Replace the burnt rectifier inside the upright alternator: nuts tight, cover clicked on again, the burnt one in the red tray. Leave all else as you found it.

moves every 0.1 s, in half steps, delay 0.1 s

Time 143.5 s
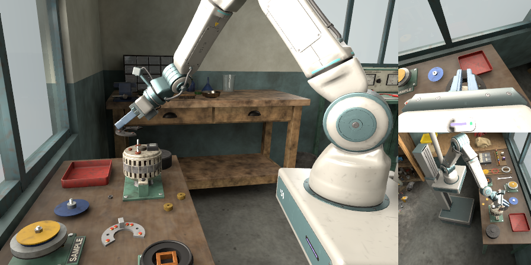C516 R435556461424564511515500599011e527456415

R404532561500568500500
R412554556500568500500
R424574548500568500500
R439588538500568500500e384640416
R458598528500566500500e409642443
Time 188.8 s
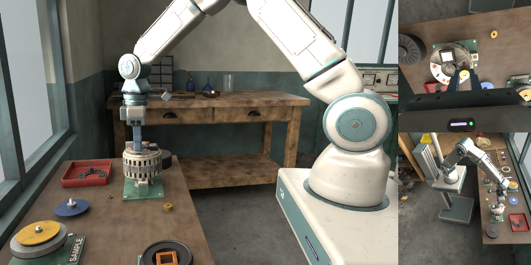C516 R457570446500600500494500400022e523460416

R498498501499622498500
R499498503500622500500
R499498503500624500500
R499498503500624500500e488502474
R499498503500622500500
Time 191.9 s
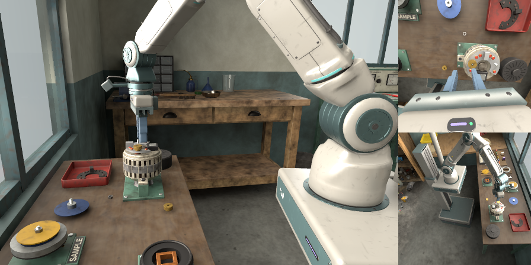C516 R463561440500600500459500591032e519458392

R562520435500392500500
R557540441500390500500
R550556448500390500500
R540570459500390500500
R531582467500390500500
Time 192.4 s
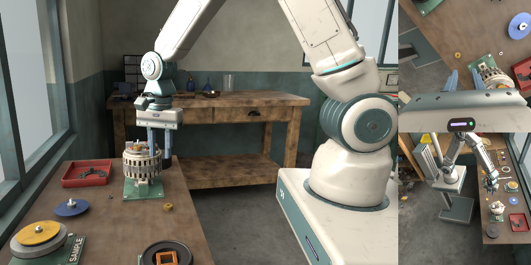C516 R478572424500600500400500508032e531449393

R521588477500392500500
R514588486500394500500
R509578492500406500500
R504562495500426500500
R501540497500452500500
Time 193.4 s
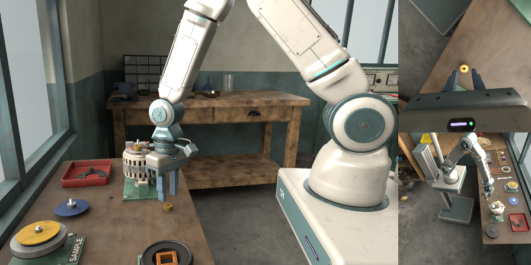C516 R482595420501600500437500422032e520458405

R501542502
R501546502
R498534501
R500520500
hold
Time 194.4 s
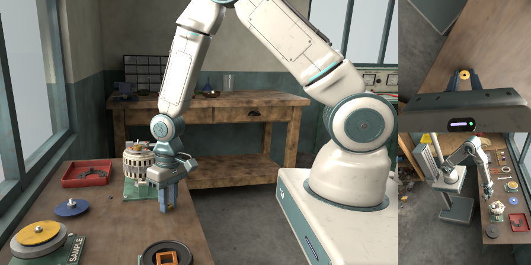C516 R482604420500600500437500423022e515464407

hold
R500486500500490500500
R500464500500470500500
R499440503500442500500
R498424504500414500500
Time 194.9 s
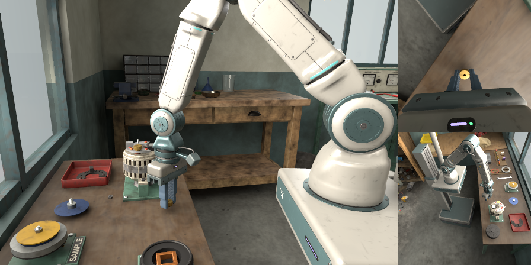C516 R482598420500600500454500411022e520460407

R497416509500398500500
R493414514500392500500
R489414519500390500500
R485416524500390500500
R480420532502390499500
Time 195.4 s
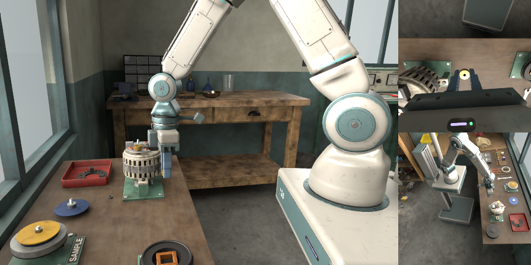C516 R480576424500600500546500411022e537450413

R473426539502390499500e539492537
R467436548500390500500
R464446558500390500500
R458460564500390500500
R453470567500390500500
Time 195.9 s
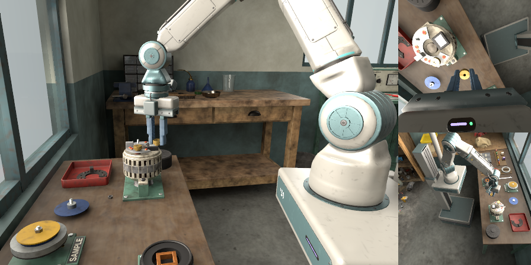C516 R472561436500600500598500480022e543450422

R452484572500390500500
R451496575501388502500
R452508572501390502500
R454518569500392500500
R460524560500404500500
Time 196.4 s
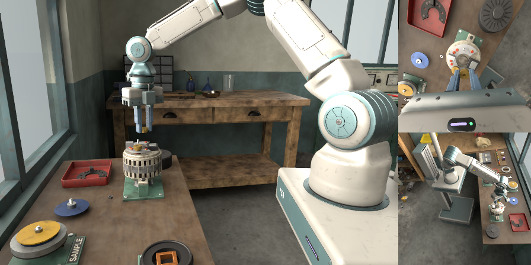C516 R460559454500600500571500570022e539462438

R470526546501422502500
R483520528501448502500
R493510512500476500500
R497502502500494500500
hold
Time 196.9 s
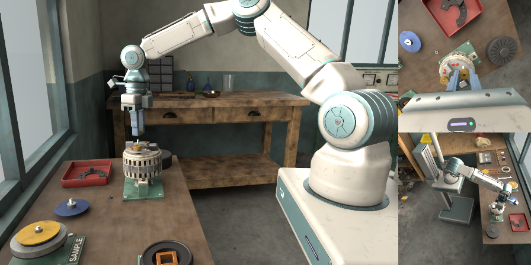C516 R454564463500600500529500596022e535473448

hold
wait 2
R499502498
R498506497
R499508498
R500510500
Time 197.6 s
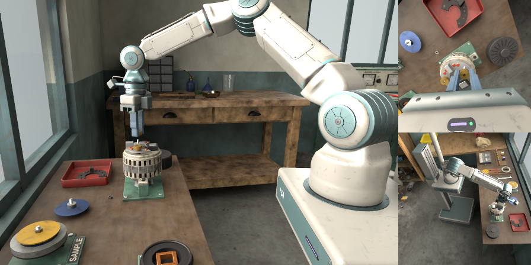C516 R454565462500600500529500596022e535473448

R500510500
R500510500
R500510500
R500510500
R500510500
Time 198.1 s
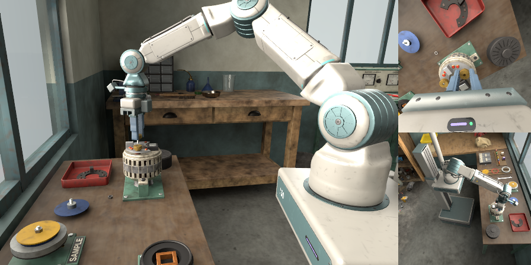C516 R454567462500600500529500596022e534474449

R500510500
R500510500
R500510500
R500510500
R502510499
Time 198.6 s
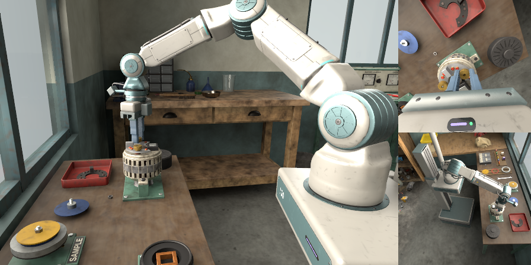C516 R454569462500600500530500596022e534476449

R500500500
hold
hold
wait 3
R502502499498506501500
R502502499498520501500
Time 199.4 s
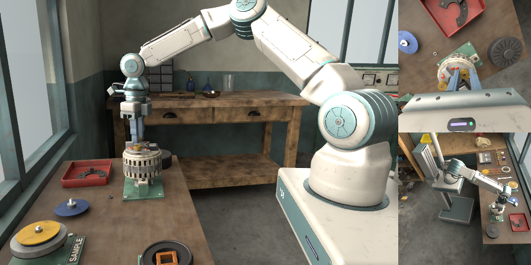C516 R454569462500600500530500596022e534476449

R502504499498560501500
R502504499499600498500
R502504499499622498500
R502502499497626499500
R502502499497626499500
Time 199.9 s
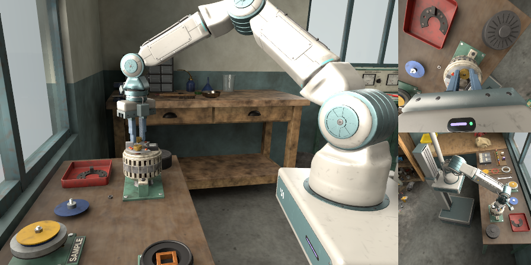C516 R454569462499600500579500561022e532472444

R502502499497628499500
R502502499499628498500
R502502499499626498500
R502502499499626498500
R502502499497626499500
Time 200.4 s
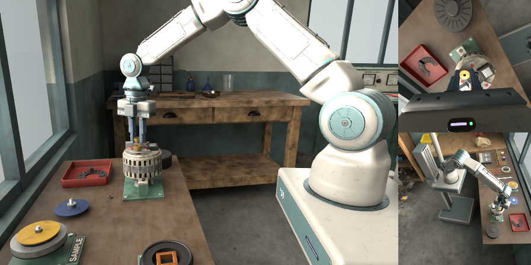C516 R454570462499600500589501455022e527468436

R502502499497626499500
R502502499499626498500
R502502499498626497500
R502502499496626498500
R502502499497626499500
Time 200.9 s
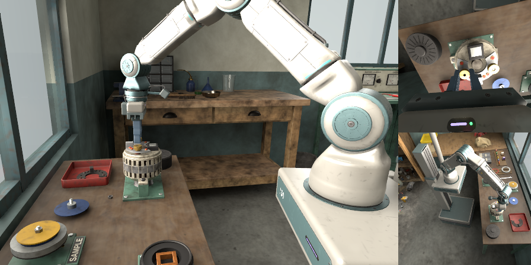C516 R454570463499600500498500400022e522466427

R502502499497626499500
R502502499496626498500e482502476
R502502499496626498500
R502502499497626499500
R502502499499624498500
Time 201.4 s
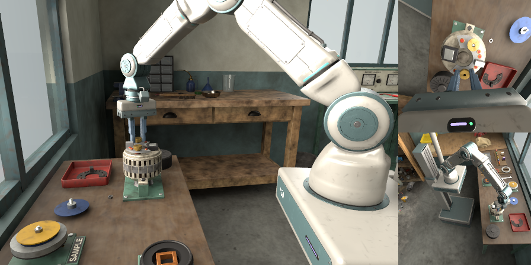C516 R454570463500600500405500469022e516466418

R502502499499624498500
R502502499497626499500
R502502499497626499500
R502502499499626498500
R502502499499626498500
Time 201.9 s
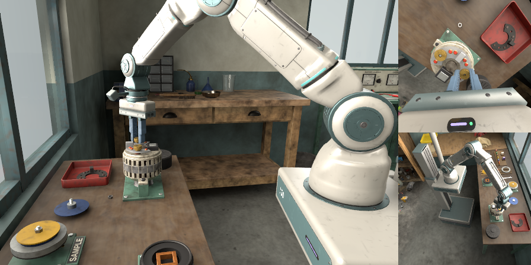C516 R454570463499600500430500572022e511468409

R502502499498626497500
R502502499496626498500
R502502499496624498500
R502502499496624498500
R500502500498618497500
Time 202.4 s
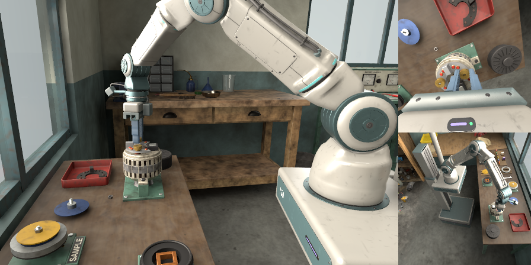C516 R454569463499600500524500597022e506472403

R500502500499576498500
R500502500500530500500
hold
hold
R500500500500488500511
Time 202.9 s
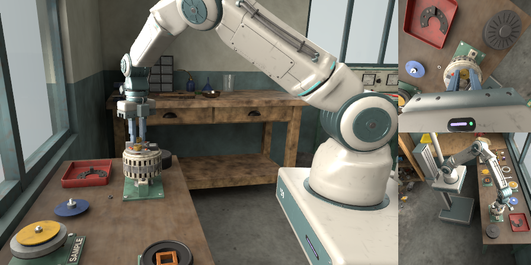C516 R454569463500600500572500569022e504474399

R502500499500470500500
R500498500500434500500
R500498500500398500500
R500500500501378502500
R500500500501374502500
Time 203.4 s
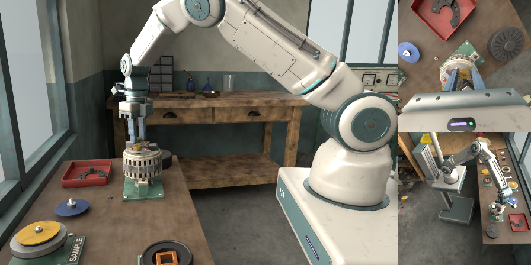C516 R454569463500600500536500593033e506473402

R500500500501374502500
R498498501501374502500
R503500501501374502500
R502498499501376502500
R500498500500376500500
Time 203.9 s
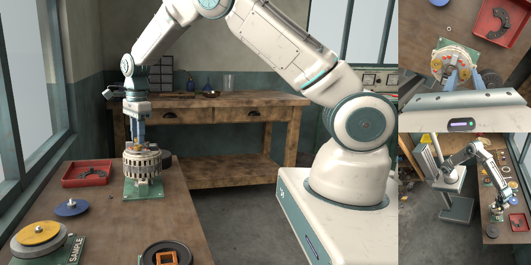C516 R454570463500600500431500573033e511468410

R500500500500374500500e523494538
R500500500501374502500
R501500502501374502500
R500500500501374502500
R500502500500374500500
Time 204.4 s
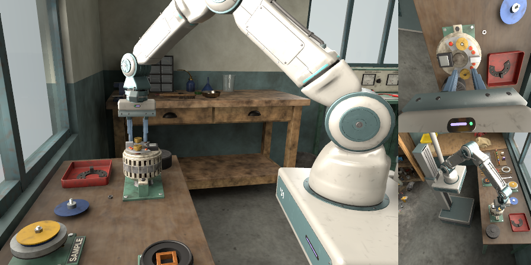C516 R454569463499600500405499470033e517466418

R500500500500376500500
R500500500501376502500
R500500500501374502500
R502500499501374502500
R500500500503374501500
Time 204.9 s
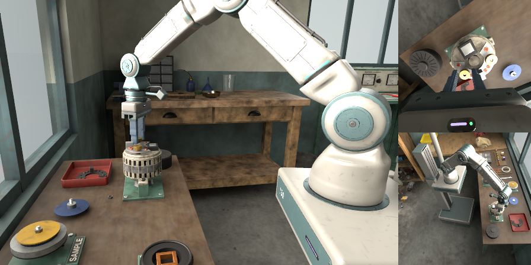C516 R454570463500600499486499401033e522466427

R500500500503376501500
R500500500500376500500
R500500500500374500500e521512539
R500500500501374502500
R500500500501374502500
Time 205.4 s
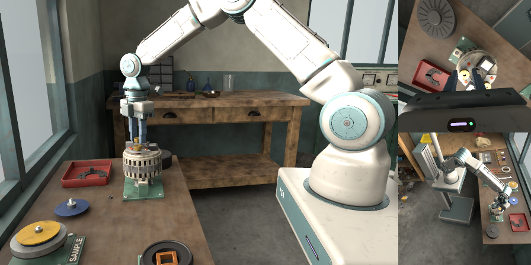C516 R454570462500600499583500444033e526468435

R500500500500376500500
R500500500500376500500
R502500499500374500500
R500498500501374502500
R500500500501374502500
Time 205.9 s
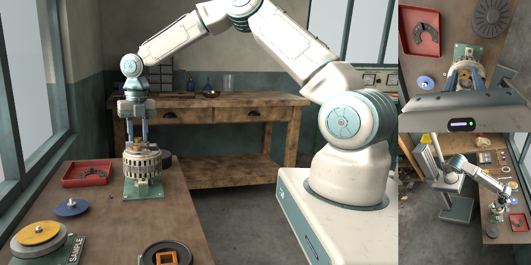C516 R454570462500600499586500550033e531472444

R500502500501384502500
R500500500500424500500
R500500500500470500500
hold
hold
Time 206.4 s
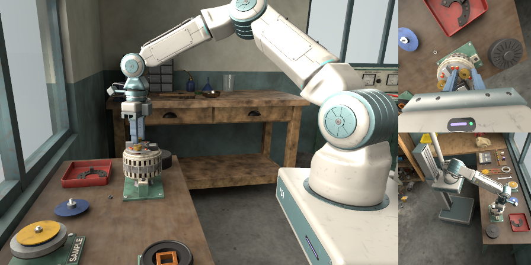C516 R454570462500600500525500597033e534475449

R500498500500514500467
R500498500500532500500
R500500500500570500500
R500500500500604500500e488486479
R500500500499622498500
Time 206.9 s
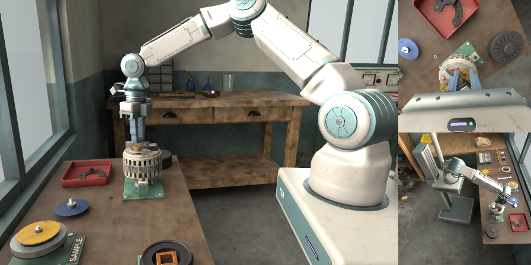C516 R454570462500600500548500588022e533474447

R500500500499626498500
R500500500500626500500
R500500500500626500500
R501500502499626498500
R501500502500626500500
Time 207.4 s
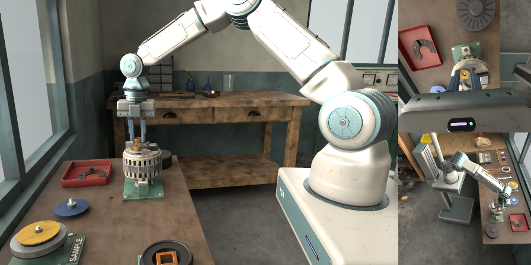C516 R454570462500600500600500496022e529470439

R503500501500626500500
R503500501499626498500
R503500501499626498500
R503500501497626499500
R503500501497624499500
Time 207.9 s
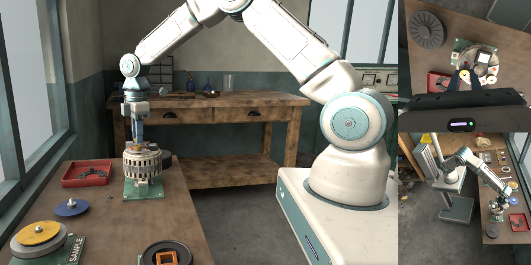C516 R454570462500600500540500408022e524467430

R502500499499624498500
R502498499499626498500
R502498499497626499500
R502498499497626499500
R502498499497626499500
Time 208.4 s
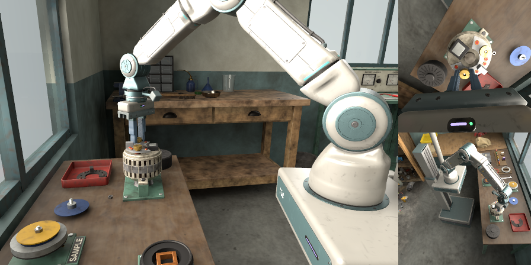C516 R454570463500600500435500424022e519466422

R502498499497626499500
R502498499497624499500
R502498499497624499500
R502498499499626498500
R502498499499626498500
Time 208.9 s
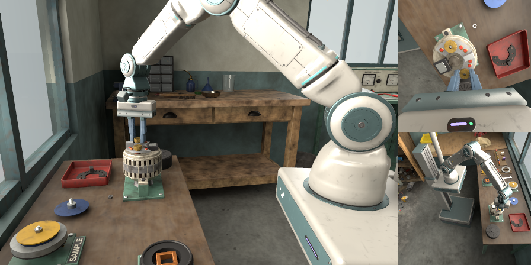C516 R454570463500600500407500536022e513468412

R502498499499626498500e483508475
R500498500499626498500
R500498500499626498500
R500498500499624498500
R500498500497624499500
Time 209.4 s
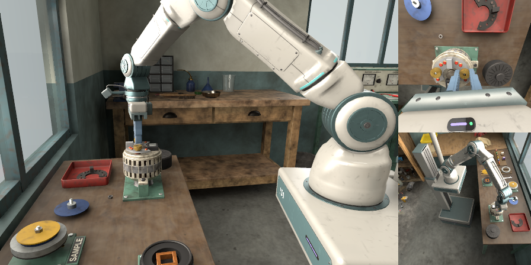C516 R454570463500600500482500598022e509470406

R500498500497626499500
R500498500499618498500
R500498500499576498500
R500498500500530500500
hold
